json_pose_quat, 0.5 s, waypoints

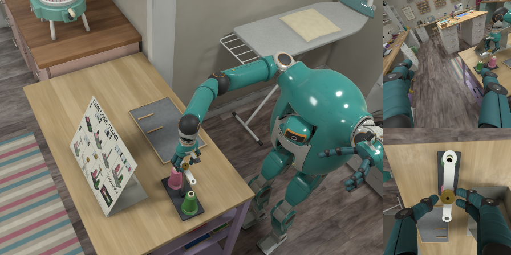R 602 -112 1034, -2 0 -100, 100 -5 -2, 33, tips 0 -26 146, 12 25 147, -12 24 146. L 355 298 1313, 90 -24 -38, -35 -89 -28, 126, tips 0 75 145, 12 -74 147, -12 -74 147. Base. Camera 1137 537 2207, -43 -51 -75, -81 58 7
{"right": {"position": [0.602, -0.112, 1.034], "rotation": [0.004, -0.725, -0.689, 0.008], "gripper": 0.033, "thumb": [0.000, -0.026, 0.146], "index": [0.012, 0.025, 0.147], "middle": [-0.012, 0.024, 0.146]}, "left": {"position": [0.355, 0.298, 1.313], "rotation": [0.014, -0.796, 0.232, -0.558], "gripper": 0.126, "thumb": [0.000, 0.075, 0.145], "index": [0.012, -0.074, 0.147], "middle": [-0.012, -0.074, 0.147]}, "base": [0.000, 0.000, 0.000]}

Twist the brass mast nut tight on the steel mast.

{"right": {"position": [0.605, -0.112, 1.035], "rotation": [0.007, -0.251, -0.968, 0.005]}}
